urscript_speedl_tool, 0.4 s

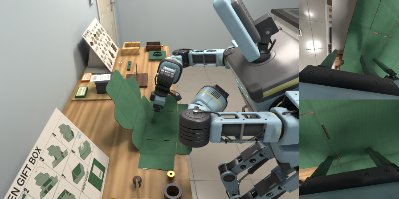R -2 712 941, -27 96 2, -9 0 -100, 109. L 152 716 826, -51 86 4, -86 -51 8, 70. Base. Camera 729, -2 56 83, 100 4 0

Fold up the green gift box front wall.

speedl(in_tool([0.001, 0.001, 0.000, 0.00, 0.00, 0.00]), a=5) # right
rq_move(1) # right
speedl(in_tool([0.001, 0.001, 0.005, 0.00, 0.00, 0.00]), a=5) # left
rq_move(93) # left
set_base([0.000, 0.000, 0.000])
